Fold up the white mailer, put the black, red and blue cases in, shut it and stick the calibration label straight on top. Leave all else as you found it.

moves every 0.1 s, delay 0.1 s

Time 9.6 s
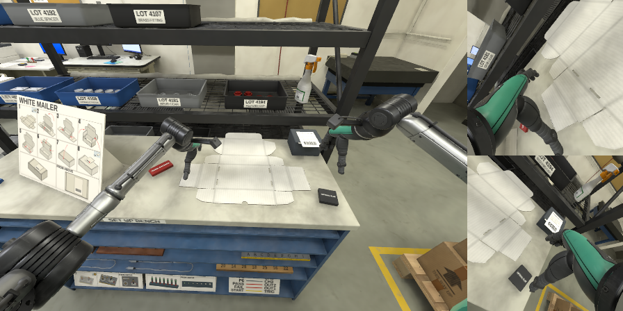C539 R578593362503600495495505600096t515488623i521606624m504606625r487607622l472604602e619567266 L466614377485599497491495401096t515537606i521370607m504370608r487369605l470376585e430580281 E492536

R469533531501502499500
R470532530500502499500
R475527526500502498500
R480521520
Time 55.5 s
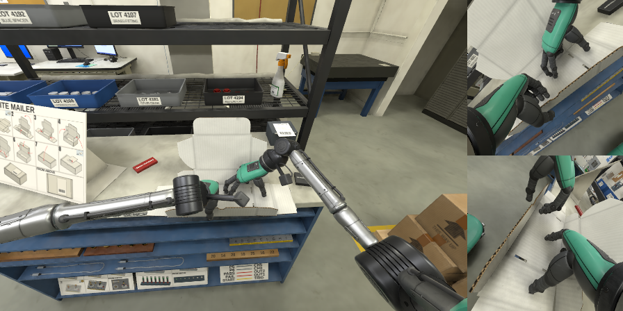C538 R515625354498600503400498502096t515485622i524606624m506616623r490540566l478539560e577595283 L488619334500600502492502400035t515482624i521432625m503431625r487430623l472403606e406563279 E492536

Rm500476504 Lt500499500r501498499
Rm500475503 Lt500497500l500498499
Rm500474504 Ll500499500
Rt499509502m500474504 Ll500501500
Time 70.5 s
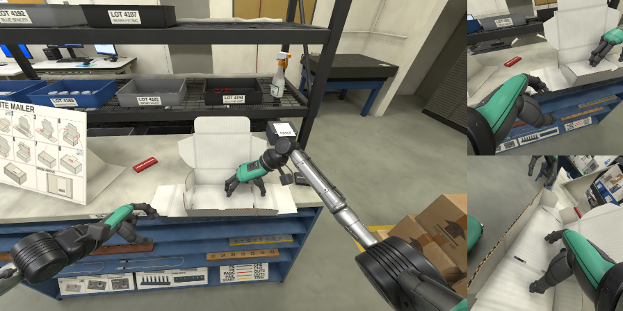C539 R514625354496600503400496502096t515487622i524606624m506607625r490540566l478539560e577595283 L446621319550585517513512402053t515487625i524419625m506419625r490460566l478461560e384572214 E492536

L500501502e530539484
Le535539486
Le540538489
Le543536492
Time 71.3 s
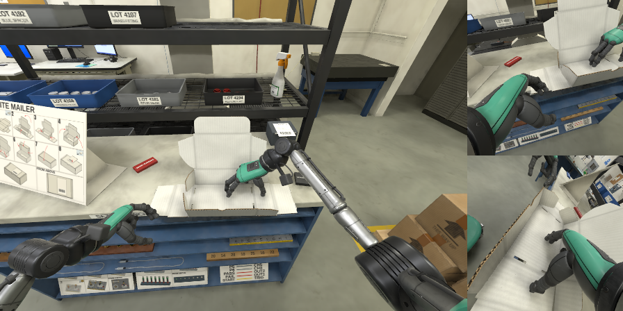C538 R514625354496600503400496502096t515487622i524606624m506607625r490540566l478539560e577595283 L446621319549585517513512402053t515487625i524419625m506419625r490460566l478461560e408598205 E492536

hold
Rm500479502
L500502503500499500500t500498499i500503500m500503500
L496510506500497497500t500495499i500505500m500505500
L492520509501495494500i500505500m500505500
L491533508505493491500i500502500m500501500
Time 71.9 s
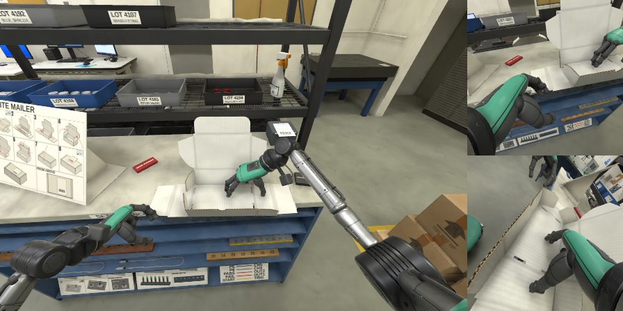C538 R514625354496600503400496502096t515487622i524606624m506607625r490540566l478539560e577595283 L445623320551584518516512402046t515484624i524423625m506422625r490460566l478461560e409598205 E492536

L493541505508491490500t500487499i499506499m500505499r500500498l501499498
L495543502509491490500t500500501i500501500m500501500r500499500l501500500
L496536504508493492500t500492499i500505499m500506499r500500499l500500499
L497522510505495495500t500505501i501498501m500499501r500500501l500500501
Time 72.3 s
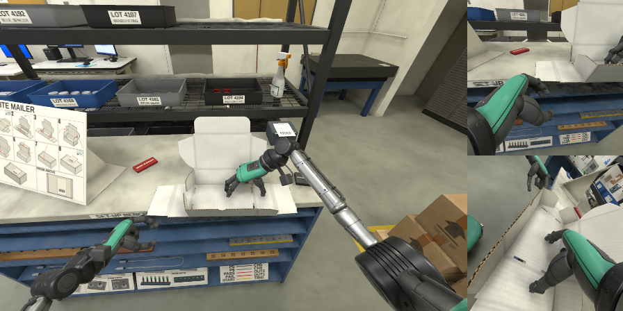C538 R514625354496600503400496502096t515487622i524606624m506606625r490540566l478539560e577595283 L443638322559574533528519406037t515478624i523427625m506426625r490460565l479461559e414600200 E492536

L498510515i500498500
L500501517
L500497515500500500500t500502500i500499500
L498484511
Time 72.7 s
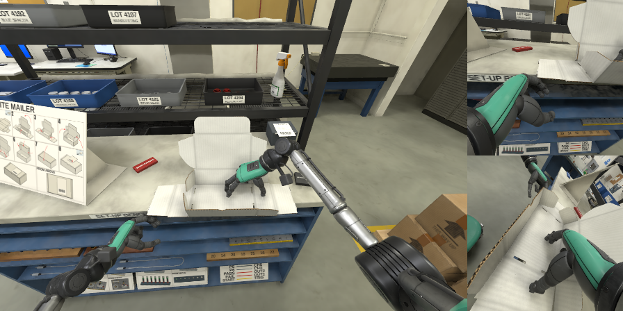C539 R514625354496600503400496502096t515487622i524606624m506606625r490540566l478539560e577595283 L442641327560571537531521407041t515481625i523425625m506425626r490460566l479461559e415601203 E492536

L497472507
L499461506
L502458506500501501500m501494500
L504464506499506503500
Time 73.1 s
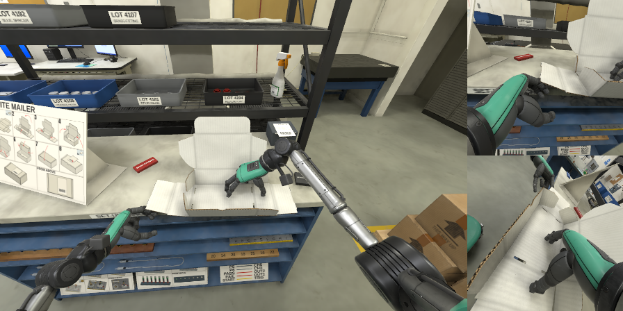C538 R514625354496600503400496502096t515487622i524606624m506606625r490540566l478539560e577595283 L441630329560570537532521408040t515481625i524425625m506428625r490460566l479461559e415602204 E492536

L504472507498513506500m500498500
L502479508497517508500m500501500e468486525
L502483509497518508500
L502486509497519508500
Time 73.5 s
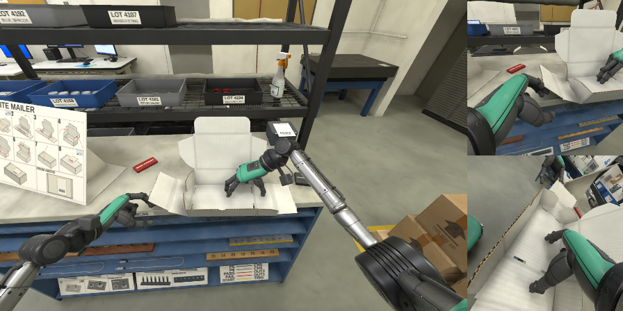C538 R514625354496600503400496502096t515487622i524606624m507606625r490540566l478539560e577595283 L442619330560576525514521403041t515481625i524426625m507425625r490460566l479461559e407599210 E492536

Rt502505501 L502487508498519508500
L502487509498519508500
L504487509499519508500
L505488511500519509500
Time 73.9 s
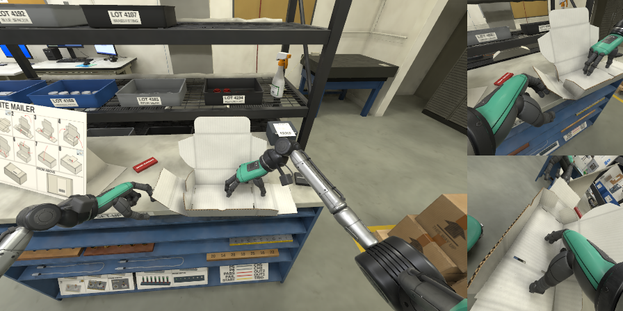C538 R514625354496600503400496502096t515487622i524606624m506606625r490540566l478539560e577595283 L443614332555583508487518403041t515481625i524426625m507425625r490460566l479461559e398593222 E492536

L505490511500519509500
L506491512500518508500
L506491511501518508500
L506491511501519508500
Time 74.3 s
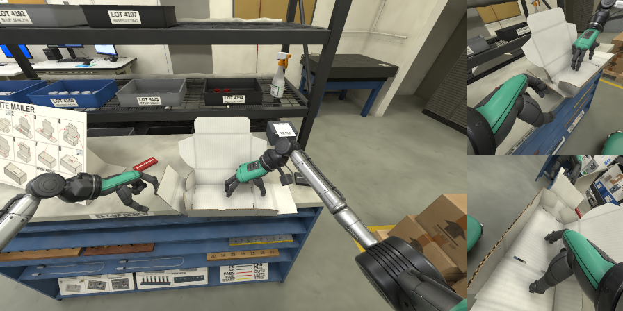C538 R514625354496600503400496502096t515487622i524606624m506606625r490540566l478539560e577595283 L444610335546589497463516408041t515481625i524426625m507425625r490460566l479461559e396589235 E492536

L506491511501519509500i500499500
Rm499480503 L507491511501519508500
L507492511502518507500
L508493510505518504500
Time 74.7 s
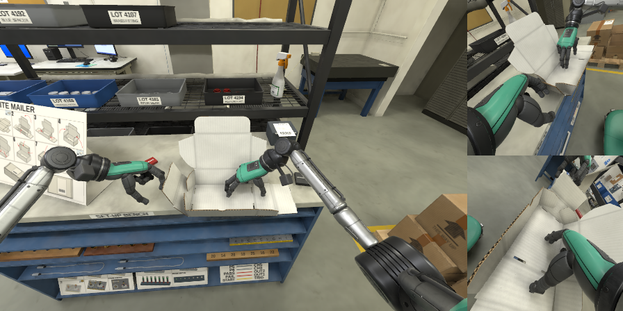C539 R514625354496600503400496502096t515487622i524606624m506606625r490540566l478539560e577595283 L446606338532594487436511424041t515481625i523426625m507425625r490460566l479461559e397586248 E492536

Rt503505501 L509495509508517501500i501499500
L509497508510517498500
L509498507510517497500
L509498508510517497500i500499500
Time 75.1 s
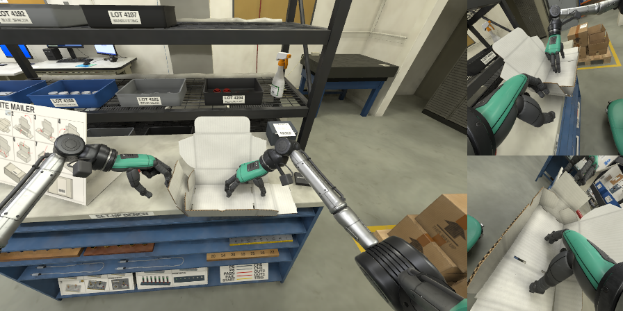C538 R514625354496600503400496502096t515487622i524606624m506607625r490540566l478539560e577595283 L449604341528595490420518443041t515481625i524425625m507425625r490460566l479461559e400585255 E492536

L510498507510517497500
L510498508510517496500
L511498507510517496500
L513499508510517494500
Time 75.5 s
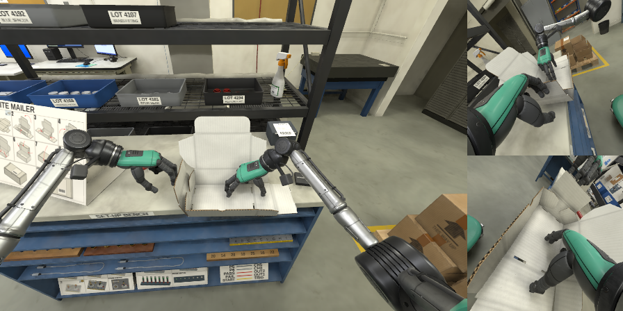C538 R514625354496600503400496501096t515487622i524606624m506607625r490540566l478539560e577595283 L453603343531595497410529467041t515481625i524425625m507426625r490460566l479461559e404585260 E492536

L516500507509516493500m500499500
L520501507508515491500i500501500
L523503506507514491500m500498500
Rm500480502 L526508505504509495500
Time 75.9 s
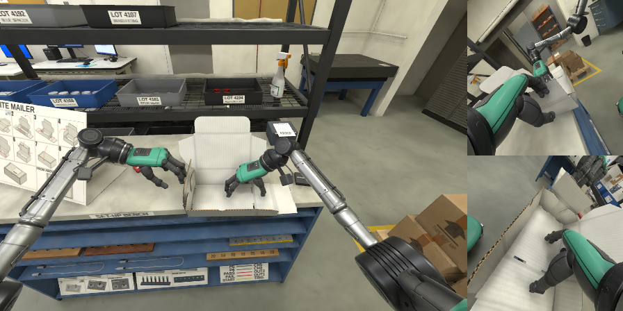C538 R514625354496600503400496501096t515487622i524606624m506607625r490540566l478539560e577595283 L460603345541591501409541491041t515481625i524425625m506426625r490460566l479461559e410586266 E492536

L528512504502504500500
L525516503500501506500
Rt503505501 L520518503499500510500i500499500
L511513503499499509500
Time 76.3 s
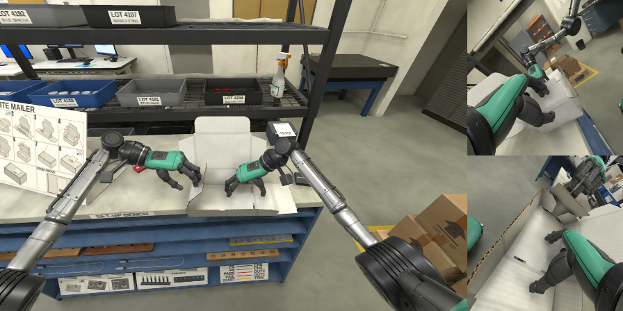C538 R514625354496600503400496502096t515487622i524606624m506606625r490540566l478539560e577595283 L469607346540592501408540498041t515481625i524426625m507425625r490460566l479461559e416587269 E492536

L505507502
L501503502500500501500i500499501m500501501
hold
hold
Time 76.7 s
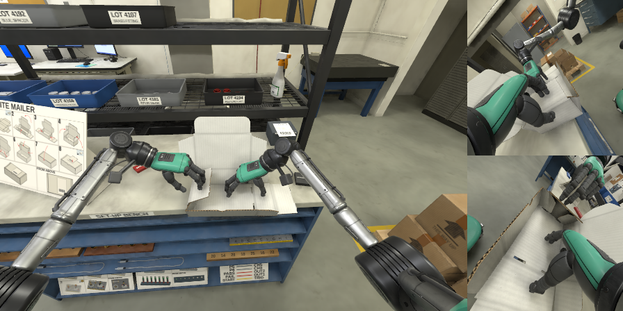C538 R514625354496600503400496502096t515487622i524606624m506606625r490540566l478539560e577595283 L471609346535594501406535498041t515481625i524426626m506425625r490460566l479461559e416587269 E492536

Li500498500
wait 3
Lm499501500
R504512499
R504500499
R503489498497504494500m500480502
R501480496497510490500t500499501
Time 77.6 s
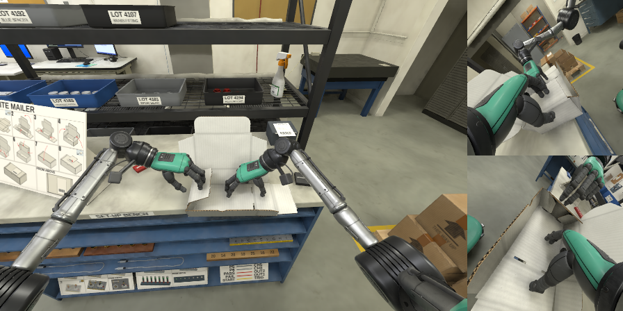C539 R515624353497600502400497502096t517490622i524606624m506602626r490540566l478539560e577595283 L471609346535594501406535498041t515481625i524425626m506425625r490460566l479461559e416587269 E492536

R497476492496517487500t498497501m500506500
R494477489496522484500t497497500m500516498 L499501500m501500500
R493479488495524482500m500517498 Li500501500
R493481489495525482500
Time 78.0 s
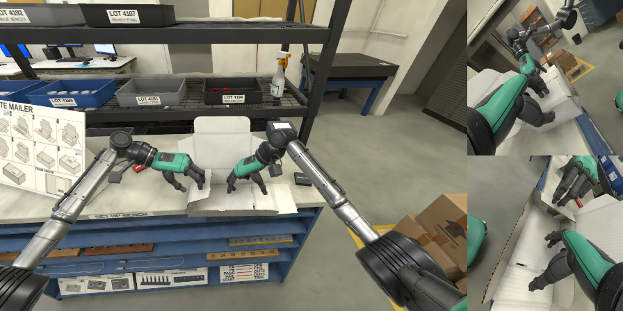C539 R515616349513599496403513522096t516488623i524606624m506596627r490540566l478539560e577593284 L471609346534594501406534498041t515481625i524424626m506426625r490460566l479461559e416587269 E492536

R493485489495527485500 Li500501499
R492492489496530491500 Li500502499m500499500
R491497488498531496500
R492500488499531499500
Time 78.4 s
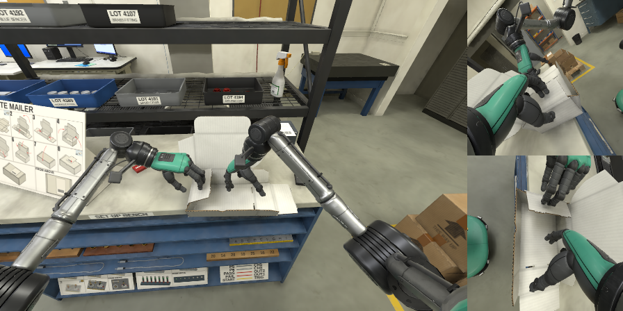C539 R512610344528594481423534554096t515488623i524606624m506606625r490540566l478539560e572591288 L471609346534594501406534498041t515481625i524425625m507426625r490460566l479461559e416587269 E492536

R491503488500531500500e489513488 Li500500501
R492506489500531500500
R493514492500525500500
R496524498500514500500
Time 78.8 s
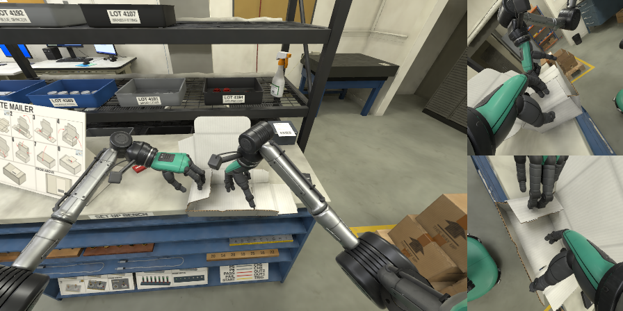C539 R509611340519594471448534579096t515488623i524606624m506606625r490540566l478539560e568596284 L471609346534594501406534498041t515481625i524426625m507425625r490460566l479461559e416587269 E492536

R498529502
R500526502
R501518500
Li500499500
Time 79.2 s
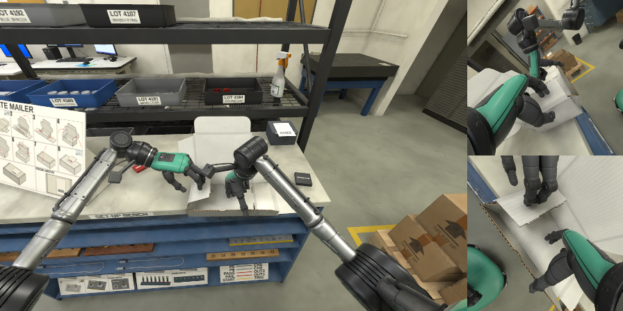C539 R507620339513594469463533587096t515485622i524606624m506604625r490540566l478539560e568599280 L471609346534594501406534498041t515481625i524426626m507425625r490460566l479461559e416587269 E492536

Rt500505502m501504501
Rt500506502m501505501
R502511499t500507502
Rt501513503m501506501
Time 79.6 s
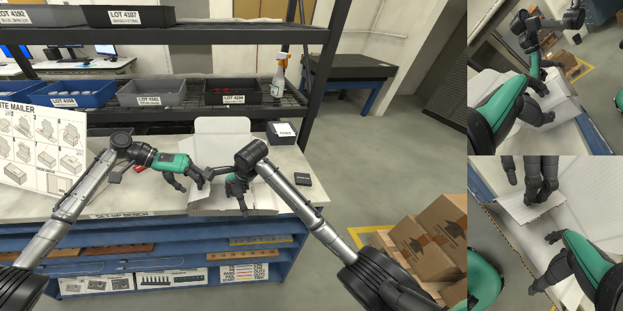C539 R507620340512595472463531588096t516483621i524606624m506603624r490540566l478539560e568599280 L471609346534594501406534498041t515481625i524426625m507425625r490460566l479461559e416587269 E492536

Rt503525503
Rt504532502 Li500499500
Rt505537499
Rt505541494
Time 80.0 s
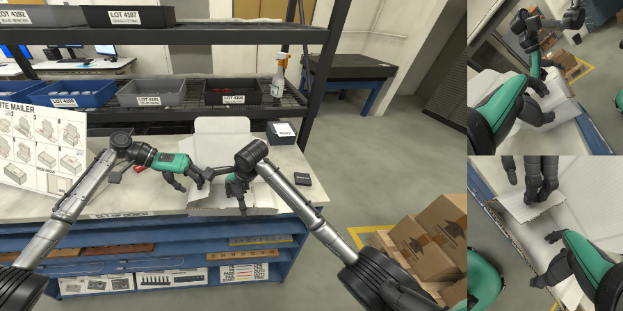C538 R507620340512595472463531588090t518500624i524606624m506605625r490540566l478539560e568599280 L471609346534594501406534498040t515481625i523426625m507425625r490460566l479461559e416587270 E492536

Rt504533491 Li501497500
Rt502521496 Lm499499501
hold
Li500498500
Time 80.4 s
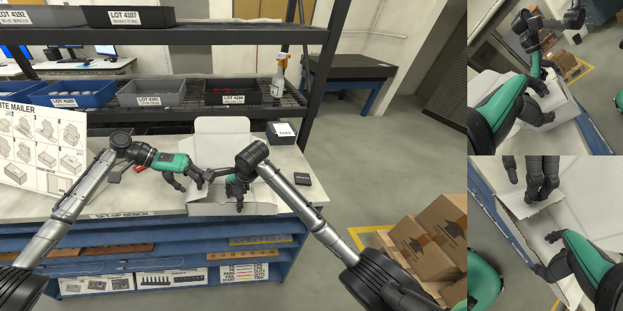C538 R507620340512596473463530588068t522523623i524606624m506606624r490540566l478539560e569600280 L471609346534594501406534498041t515481625i524425625m506426625r490460566l479461559e416587270 E492536

Lm500498501
Li500501500
hold
Lm500498501
Lm501497501
Rt498494501m500501501
Rt500501500m500500501
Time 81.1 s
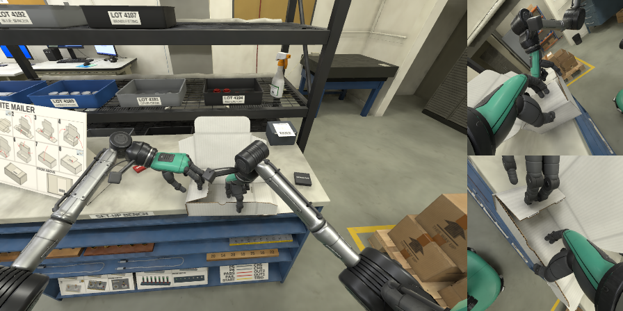C538 R507620340512595473463530588068t522523624i524606624m506606624r490540566l478539560e569600280 L471609346534594501406534498041t515481625i524425625m506426625r490460566l479461559e416587270 E492536

R500506502t500500499i500501500m500502500
R501496500t500502499i500502499m500505500
R501484500t500501499i500502499
R501472501t500499500i500503499 Lm499498502
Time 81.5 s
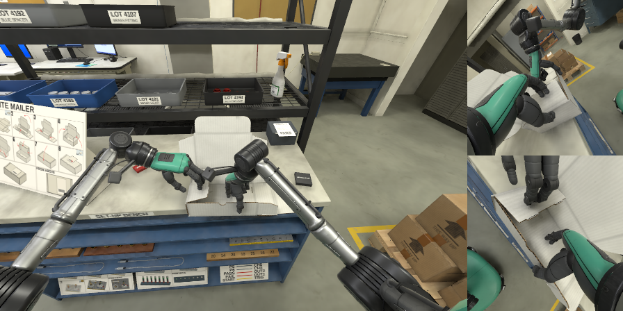C539 R507620339513595471463532587072t522519624i524607624m506605624r490540566l478539560e569599279 L471609346535594501406535498041t515481625i524425625m507425625r490460566l479461559e416587269 E492536

R506464501499500502500t498488501i500501500 Lm499499501
R515460501502501505500t496477501i500499501m500499501
R530470502505502511500t495473500i500497501
R545488503509502517500t496480498 Lm500501500
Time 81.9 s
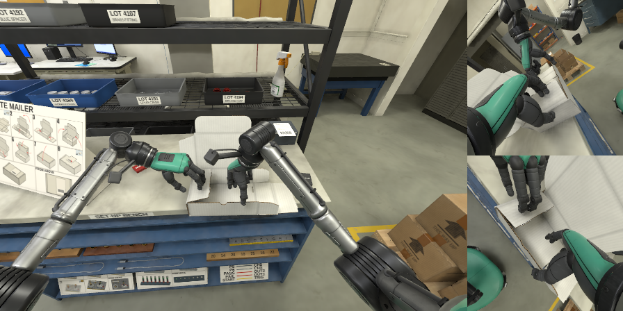C539 R510607339510595470463531587085t520508625i524609623m506608624r490540566l478539560e569596283 L471609346535594501406535498042t515481625i524425625m506423626r490460566l479461559e416587269 E492536

R556505503512503522500t497490498m500499500
R559510503513503523500
R558511505513503523500e530514436 Lm500501500
R555512510513502523500i500503499e516511444 Lm500501500
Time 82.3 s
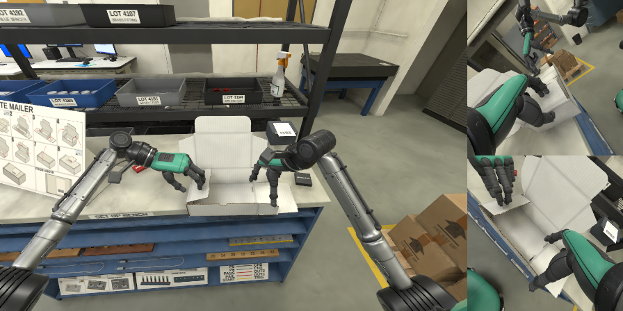C539 R528605341483597485460507592096t516488623i524603625m506607625r490540566l478539560e584602265 L471609346535594501406535498042t515481625i524425625m506424626r490460566l479461559e416587269 E492536

R546512522512501520500e504507467
R531512537509498516500
R518511550507496513500
R511511555506495511500
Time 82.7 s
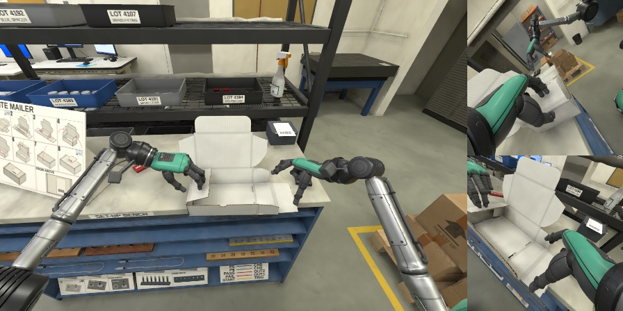C539 R545609350456590500462481591096t515488623i524605624m506607625r490540566l478539560e588605252 L471609346534594501406534498042t515481625i524425625m506425626r490460566l479461559e416587269 E492536

R502511551504492512500
R489512542501488514500 Lm500501500
R475512531498483516500 Lm500501499
R462513519495480517500
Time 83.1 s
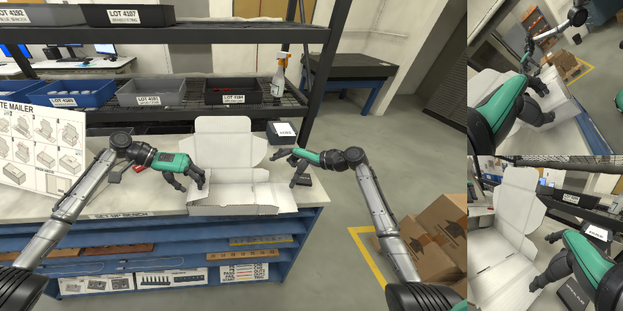C539 R546613369441581498456470584096t515488623i524606624m506607625r490540566l478539560e583600269 L471609346534594501406534498042t515481625i524425625m506425626r490460566l479461559e416587269 E492536

R454512509493480516500
R451510502493483513500 Lm500501500
R458509497494488509500
R470510495496493505500 Li499501501
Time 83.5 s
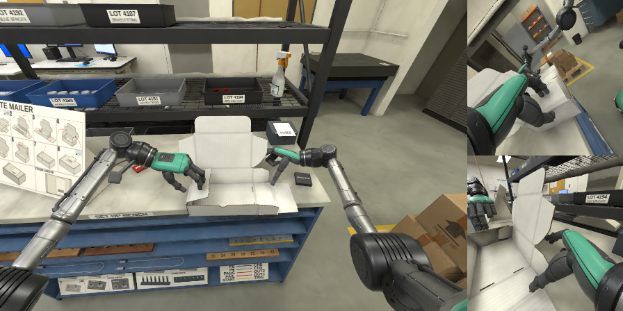C539 R529617374428565474442465573096t515488623i524606624m506607625r490540566l478539560e573591287 L471609346534594501406534498042t515481625i524425625m506425625r490460566l479461559e416587268 E492536

R481512494498497502500
R487513494 Li499501500m500502501
R492511494t499500500 Lm500500501
R496510496
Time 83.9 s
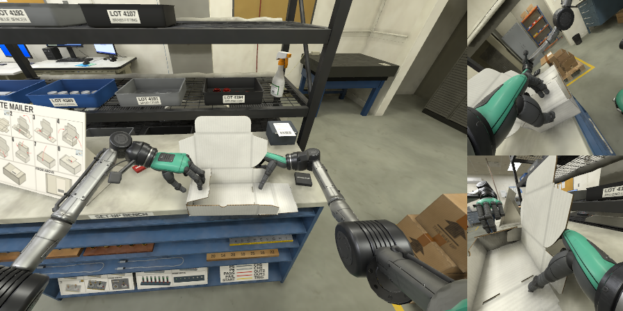C539 R520620372427560467439464570096t519487623i524606624m506607625r490540566l478539560e568590291 L471609346534594501406534498041t515481625i523425626m506426625r490460566l479461559e416587269 E492536

Rt493500500 Lm500499500
Rt490500500
Rt488501500 Lm500498500
Ri498499500 Li501499500
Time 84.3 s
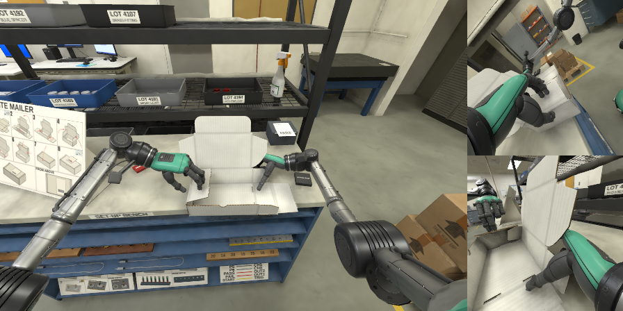C539 R519621371428560466438466571096t522488623i524606624m506607625r490540566l478539560e567590291 L471609346534594501406534498041t515481625i523426625m506426625r490460566l479461559e416587269 E492536

Ri498496501
Ri499483504
Ri502483503
Ri502483502
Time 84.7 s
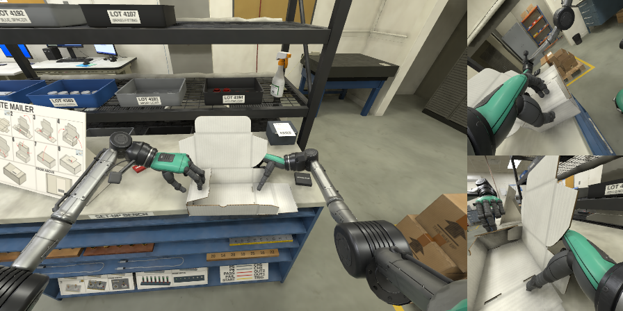C539 R519621371428561466438466571096t522487623i522591628m506607625r490540566l478539560e567590291 L471609346534594501406534498041t515481625i524425625m506425625r490460566l479461559e416587269 E492536

Ri500482500
Ri499483499
hold
Ri500498500 Lm500498501
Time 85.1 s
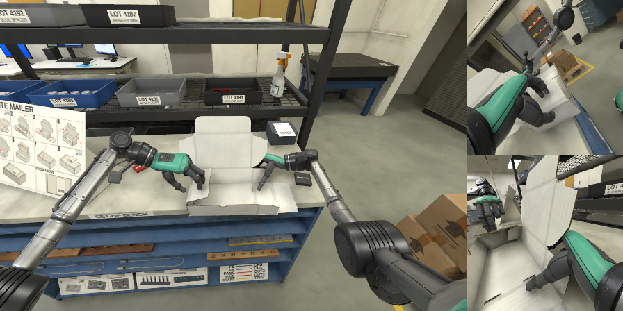C539 R519621372428561466438466571084t522487623i522566629m506607625r490540566l478539560e567590291 L471609346534594501406534498041t515481625i524425625m506425625r490460566l479461559e416587269 E492536

Ri501505501
Ri501506501
Ri500503500
hold
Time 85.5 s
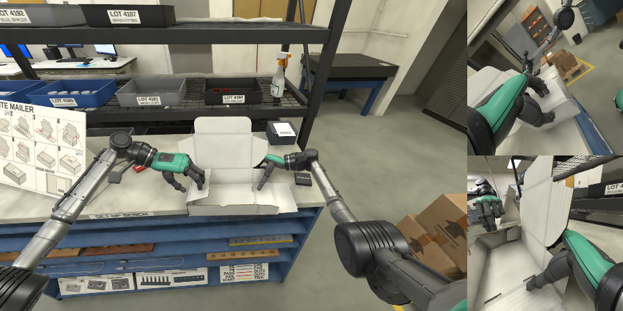C539 R519621372428561466438466571084t522487623i523567629m506607625r490540566l478539560e567590291 L471609346534594501406534498041t515481625i524425625m506425625r490460566l479461559e416587269 E492536

hold
Ri499499499
Ri499489497
Ri499488497
Ri500488496 Lm500498501
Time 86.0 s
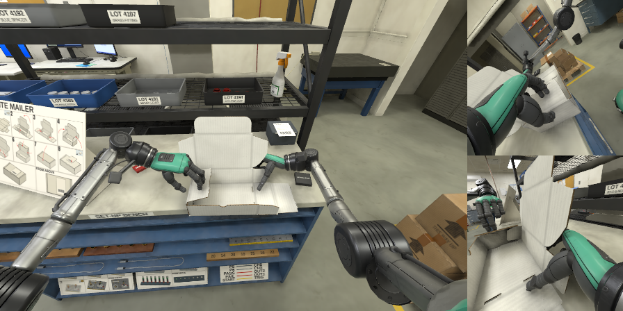C539 R519621372428561466438466571082t522487623i521563627m506607625r490540566l478539560e567590291 L471609346534594501406534498041t515481625i524425625m506425625r490460566l479461559e416587269 E492536

Ri499486495
Ri499486494
Ri499487494
Ri499491495
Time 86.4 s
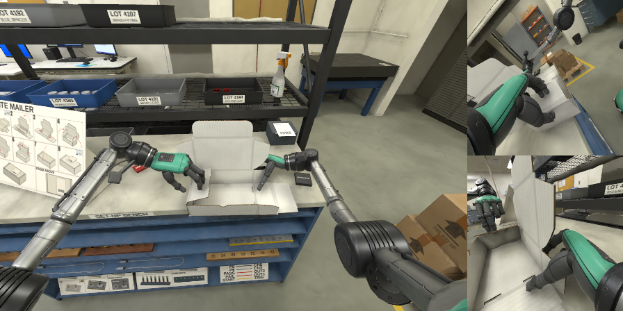C539 R519621372428561466438466571075t522487623i521548623m506607625r490540566l478539560e567590291 L471609346534594501406534498041t515481625i524425625m506425625r490460566l479461559e416587269 E492536

Ri500495497
Rt488502500i500500498
hold
hold
